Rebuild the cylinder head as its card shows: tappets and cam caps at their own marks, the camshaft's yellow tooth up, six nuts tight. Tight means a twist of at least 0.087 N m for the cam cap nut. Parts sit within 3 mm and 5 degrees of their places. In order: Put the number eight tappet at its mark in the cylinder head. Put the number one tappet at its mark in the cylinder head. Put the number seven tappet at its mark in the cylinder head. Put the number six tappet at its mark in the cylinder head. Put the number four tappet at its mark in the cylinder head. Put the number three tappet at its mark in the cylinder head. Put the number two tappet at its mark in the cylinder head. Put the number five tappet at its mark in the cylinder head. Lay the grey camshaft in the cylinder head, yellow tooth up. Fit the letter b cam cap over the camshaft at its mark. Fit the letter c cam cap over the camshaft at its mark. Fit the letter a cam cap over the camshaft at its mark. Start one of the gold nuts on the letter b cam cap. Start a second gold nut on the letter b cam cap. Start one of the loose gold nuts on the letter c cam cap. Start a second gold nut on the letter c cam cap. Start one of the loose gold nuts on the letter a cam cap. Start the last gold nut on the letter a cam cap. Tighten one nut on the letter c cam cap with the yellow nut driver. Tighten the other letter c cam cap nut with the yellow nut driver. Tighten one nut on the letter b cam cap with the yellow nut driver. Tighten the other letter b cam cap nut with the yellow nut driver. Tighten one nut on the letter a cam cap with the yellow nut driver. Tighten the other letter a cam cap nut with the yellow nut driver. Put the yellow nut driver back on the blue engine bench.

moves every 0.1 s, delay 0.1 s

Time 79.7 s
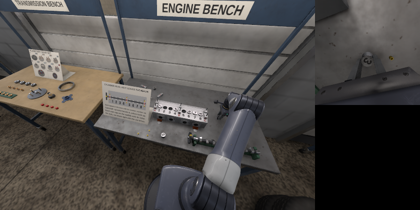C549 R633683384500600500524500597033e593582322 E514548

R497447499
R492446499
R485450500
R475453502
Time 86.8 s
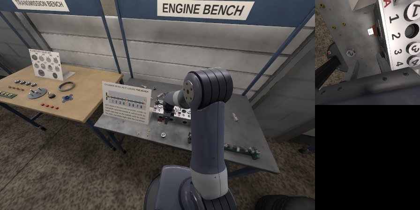C548 R516668355500600501524499597050e532543304 E514548

R488524459
R492528470499500500500
R495529483
R499522494
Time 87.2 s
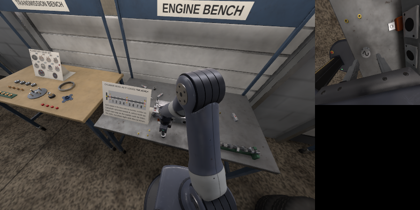C548 R512679342500600500524500597050e527546305 E514548

R500511498
R501503499
hold
hold
hold
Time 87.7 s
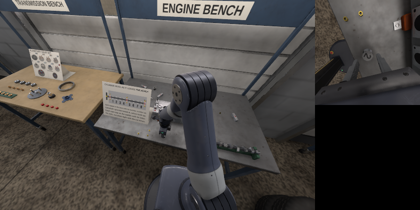C548 R512682342500600500524500597050e526548307 E514548

hold
R501500500
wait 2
R500499500
hold
R501501499
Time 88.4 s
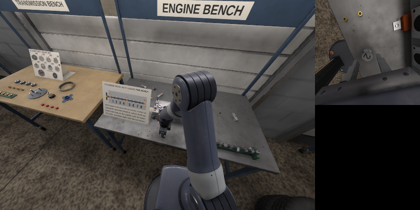C548 R512682342500600500524500597050e526548308 E514548

R501508499
R501514499
R500515499
R500512499
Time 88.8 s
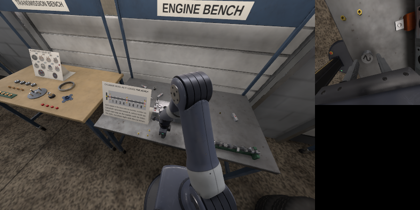C548 R512687342500600500524500597050e525551311 E514548

R501508498
R501504499
hold
hold
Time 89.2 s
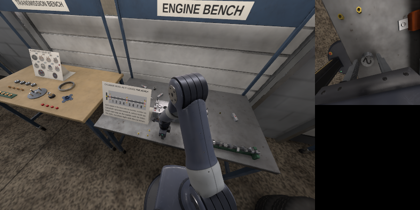C548 R512690342500600500524500597050e524553313 E514548

hold
R501499499500500500460
R501499499500500500460
R501499499500500500460
R501500499500500500462
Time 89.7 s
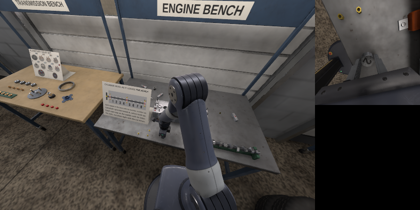C548 R512690342500600500524500597035e524553313 E514548

hold
hold
R501491500
R501475501
R501460506
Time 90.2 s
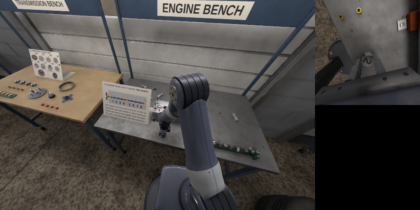C548 R512685342500600500524500597034e525550309 E514548

R502452513
R503454523
R504460535
R505469544
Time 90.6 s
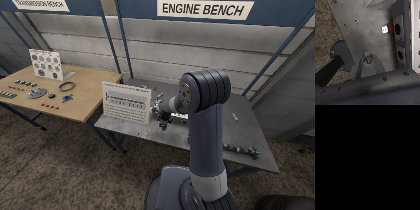C548 R513666353500600500524500597034e530542302 E514548

R505480549
R506487552
R506491554
R506492554
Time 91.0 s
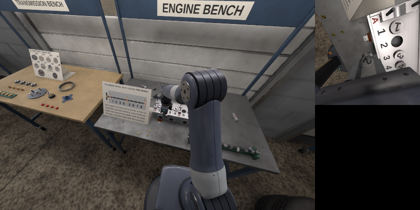C548 R515660375500600499524501597034e532549311 E514548

R506493554
R505500544
R503512526
R502516511
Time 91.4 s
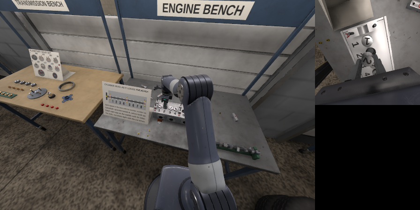C549 R516659392500600499524501597034e532558320 E514548

R501509503
hold
R500499499
hold
hold
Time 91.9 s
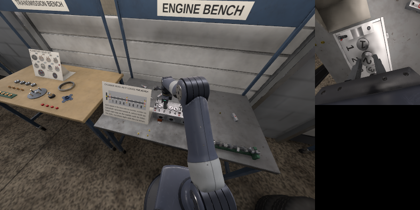C549 R516663394500600500524500597034e532562323 E514548

hold
hold
hold
R501498498
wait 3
R501500498
R501502498
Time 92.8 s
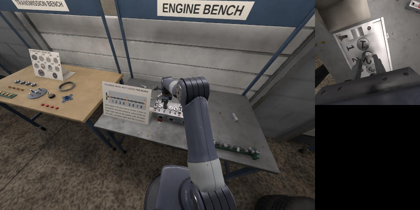C549 R517663394500600500524500597034e532562323 E514548

R501503498
R501503498
R501503499
R501503499
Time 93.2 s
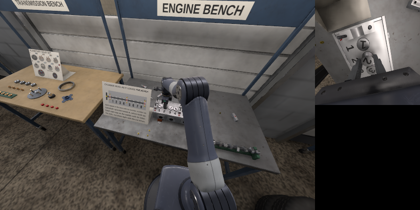C549 R517665394500600500524500597034e532562323 E514548

R501503499
R501503499
R501503499
R501503499
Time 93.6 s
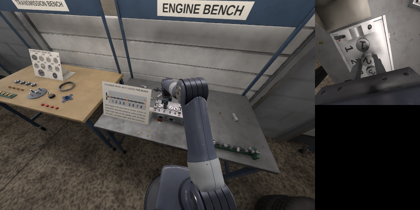C549 R517667394500600500524500597034e532563324 E514548

R501503499
R500503499
R500502499
hold
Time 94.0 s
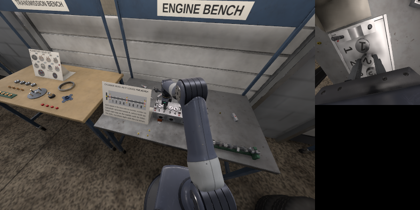C549 R517669394500600500524500597034e532564324 E514548

hold
R501499499501500500513
hold
hold
hold
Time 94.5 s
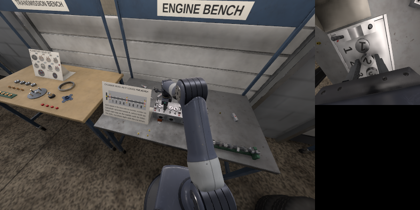C548 R517669394500600500524500597046e532564324 E514548

R501491499
R503477499
R510465500
R520459502
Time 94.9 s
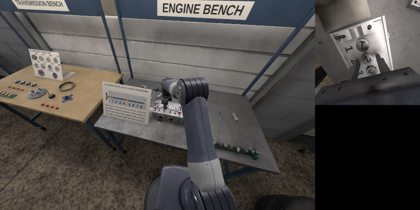C549 R518663394500600500524499597047e533560322 E514548

R532465505
R542477508
R549488509
R551495509
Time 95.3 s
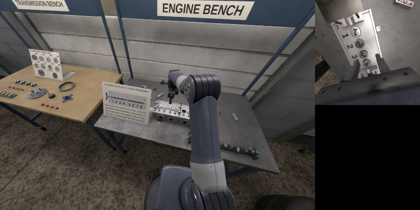C548 R529651397500600501524499597047e539557320 E514548

R551499509
R552499509
R551499510500500500500
R551499510
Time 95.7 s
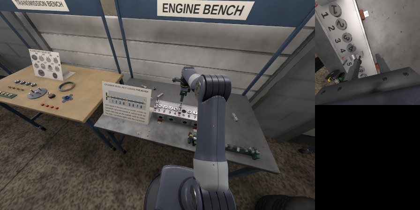C548 R554649402500600500524500597047e552561323 E514548

R551500509
R552499509
R548505509
R544516508
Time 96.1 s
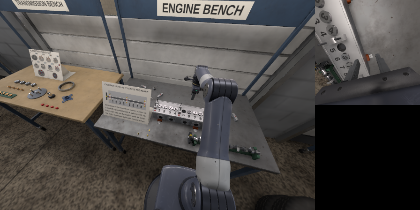C549 R573649406500600500524500597047e560566326 E514548

R535525506
R520528503
R507521501
R502511499
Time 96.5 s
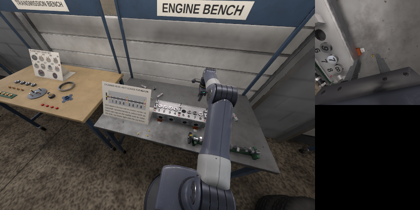C549 R588660409500600500524500597047e568577331 E514548

hold
R500500499
hold
hold
hold
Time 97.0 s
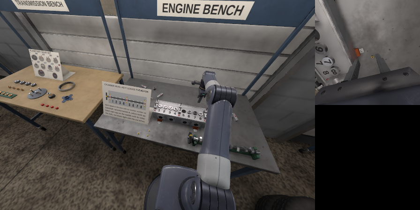C549 R588662410500600500524500597047e568578331 E514548

hold
hold
R499500499
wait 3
B501502500
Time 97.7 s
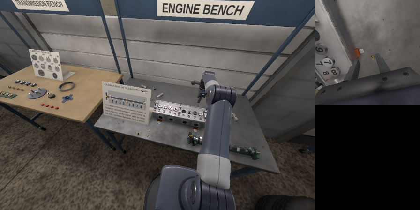C549 R588662410500600500524500597047e568578331 E514548

B503507500
B507515500
R499499500 B510523500
B513531500
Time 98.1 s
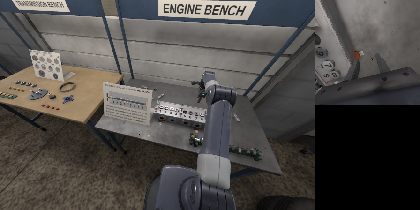C548 R588662410500600500524500597047e567578331 E514548

B517538500
B520544500
B522549500
B524555500
